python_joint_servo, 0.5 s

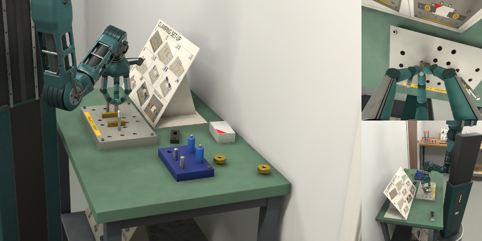R joints -99 -1 122 21 -85 152, -14 323 81, -1 2 -100, 68 -74 -2, 6, tips 0 -12 151, 10 6 150, -9 5 150. Torso joints 812. Base. Camera 1321 -997 787, -58 72 -38, 77 64 3
arm.servo_j([-1.735, -0.020, 2.135, 0.365, -1.488, 2.651])
arm.gripper.move(0.006)
arm.move_thumb(0.000, -0.012, 0.151)
arm.move_index(0.010, 0.006, 0.150)
arm.move_middle(-0.009, 0.005, 0.150)
torso.move(0.812)
base.move(0.000, 0.000, 0.000)

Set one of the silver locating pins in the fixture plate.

arm.servo_j([-1.735, -0.027, 2.122, 0.366, -1.468, 2.643])
arm.move_thumb(0.000, 0.006, 0.140)
arm.move_index(-0.012, -0.007, 0.134)
arm.move_middle(0.012, -0.007, 0.134)
